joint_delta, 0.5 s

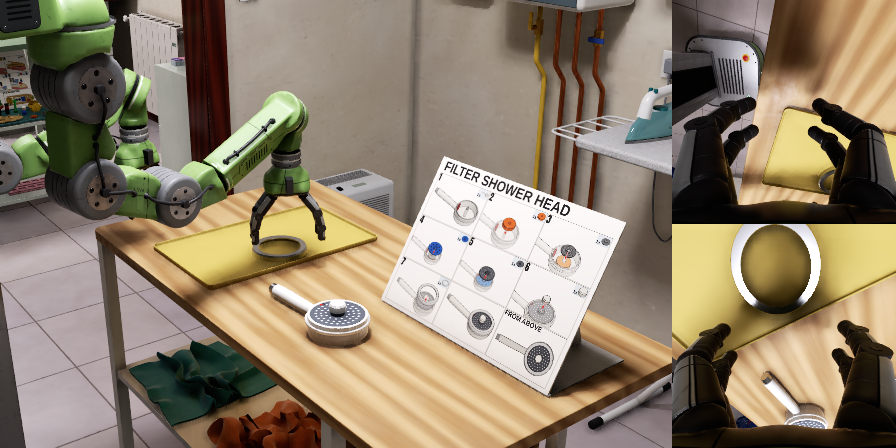R joints 1 -2 58 59 115 154 151, 524 -207 76, -1 -1 -100, 80 -61 -1, 120, tips 18 -68 147, 18 68 147, -18 68 147, -18 -68 147. L joints -18 -40 81 77 106 164 -54, 384 100 98, 0 0 -100, 100 6 0, 62, tips 19 39 147, 18 -39 146, -18 -39 147, -18 39 147. Torso joints 703. Base. Camera -688 -1456 806, 68 63 -38, 68 -74 0

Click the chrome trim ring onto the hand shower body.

R426618369478582403506499t500500500i500500500m500500500r500500500 L500499500501500500500501t500500500i500499501m500500500r500500500
